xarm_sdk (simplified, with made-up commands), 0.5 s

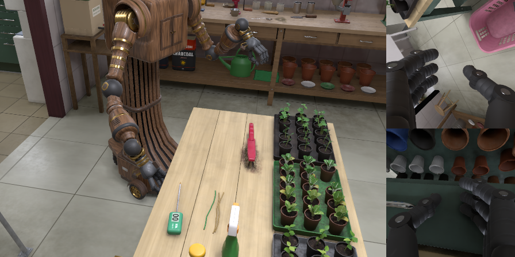R 579 -594 675, 63 11 -77, -37 91 -17, 26, tips 0 -23 145, 23 21 147, 0 21 146, -23 21 147. L 557 299 997, 60 0 -80, -78 20 -59, 37, tips 0 28 145, 23 -26 146, 0 -26 146, -23 -26 147. Camera 1383 -1513 1767, -49 69 -53, 81 59 2
right.set_servo_cartesian([578.8, -594.5, 674.5, -167.8, 38.1, -150.3])
right.set_gripper_position(177)
right.move_thumb(0.0, -22.8, 145.1)
right.move_index(23.0, 20.7, 146.9)
right.move_middle(0.0, 21.2, 146.4)
right.move_ring(-23.0, 20.8, 146.9)
left.set_servo_cartesian([556.8, 298.9, 996.9, -143.4, 7.1, -99.4])
left.set_gripper_position(246)
left.move_thumb(0.0, 27.9, 144.6)
left.move_index(23.0, -26.0, 146.3)
left.move_middle(0.0, -26.3, 146.2)
left.move_ring(-23.0, -26.4, 146.8)

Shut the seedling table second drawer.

right.set_servo_cartesian([596.1, -587.5, 677.2, -167.9, 38.6, -151.0])
right.set_gripper_position(179)
right.move_thumb(0.0, -23.7, 144.9)
right.move_index(23.0, 21.4, 146.4)
right.move_middle(0.0, 20.5, 146.4)
right.move_ring(-23.0, 19.8, 147.1)
left.set_servo_cartesian([557.7, 299.4, 996.2, -143.5, 7.0, -99.4])
left.set_gripper_position(247)
left.move_thumb(0.0, 28.0, 144.5)
left.move_index(23.0, -26.4, 146.1)
left.move_middle(0.0, -26.4, 146.7)
left.move_ring(-23.0, -26.2, 146.2)
